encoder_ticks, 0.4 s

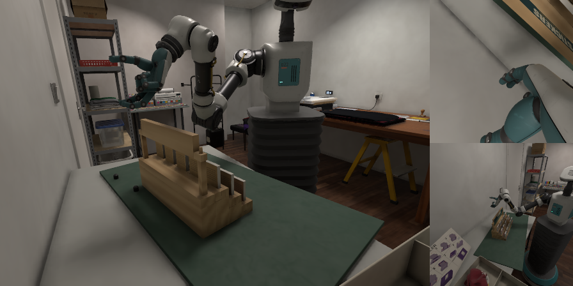R joints 45 28 103 -5 -108 -147, 524 -520 383, 66 -74 -8, -3 8 -100, 90, tips 15 -5 124, 23 99 126, 6 101 125, -10 40 66, -21 39 60. Torso joints 395. Base. Camera 1075 -256 387, -96 -7 -29, -6 100 -4
2560,2367,3215,1987,817,373,90,15,-5,124,23,99,126,6,101,125,-10,40,66,-21,39,60,395,0,0,2048

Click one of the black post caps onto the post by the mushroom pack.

2520,2476,3188,2225,789,686,46,15,22,124,23,78,125,6,82,125,-10,40,66,-22,39,59,395,0,0,2048
